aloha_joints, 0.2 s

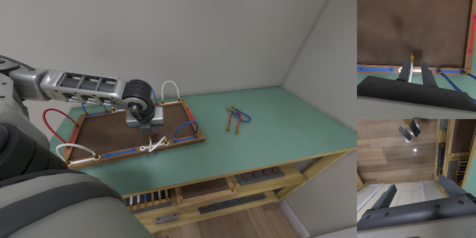R joints -3 134 6 132 -53 63 -109, 301 -290 1054, 0 0 -100, 56 83 0, 110. L joints 94 84 -106 138 -119 84 98, 338 343 932, 26 23 -94, 66 -75 0, 28. Torso joints 420. Base. Head 35 41. Camera 108 49 1301, 61 44 -66, 58 -81 0
[1.644, 1.463, -1.853, 2.404, -2.077, 1.464, 1.716, 0.26, -0.050, 2.344, 0.101, 2.305, -0.931, 1.104, -1.903, 1.00, 0.420, 0.000, 0.000, 0.000, 0.619, 0.722]

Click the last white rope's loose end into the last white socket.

[1.618, 1.450, -1.866, 2.393, -2.105, 1.459, 1.767, 0.26, -0.051, 2.344, 0.102, 2.304, -0.931, 1.103, -1.903, 1.00, 0.420, 0.000, 0.000, 0.000, 0.619, 0.722]
